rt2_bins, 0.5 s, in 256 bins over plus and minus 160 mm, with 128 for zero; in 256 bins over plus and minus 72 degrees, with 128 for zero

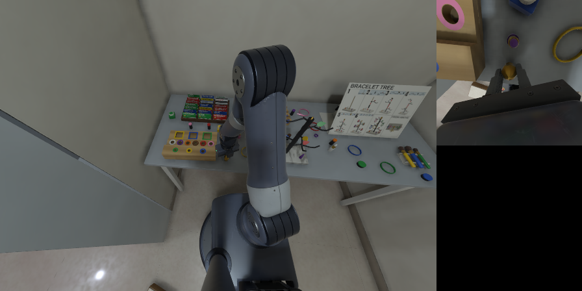R 386 105 39, 0 0 -100, 33 -94 0, 31. Base. Camera 11 153 742, 54 -1 -84, -1 -100 0

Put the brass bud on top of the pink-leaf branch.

0 107 96 191 127 129 143 198 128 128 128
